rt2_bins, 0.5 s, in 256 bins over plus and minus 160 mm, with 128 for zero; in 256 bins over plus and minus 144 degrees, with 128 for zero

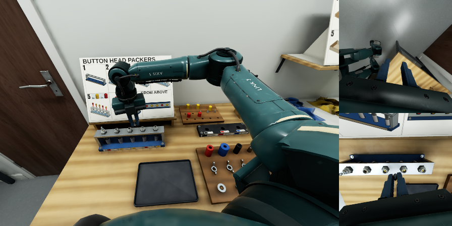R 499 -108 139, 0 -2 -100, -22 -98 2, 10. L 329 330 238, 1 1 -100, 100 0 0, 29. Base. Head -30 39. Camera 103 -43 493, 67 -39 -63, -51 -86 0

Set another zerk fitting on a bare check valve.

0 155 183 125 128 128 159 240 128 128 128 128 128 128 187 128 128 128 128 128
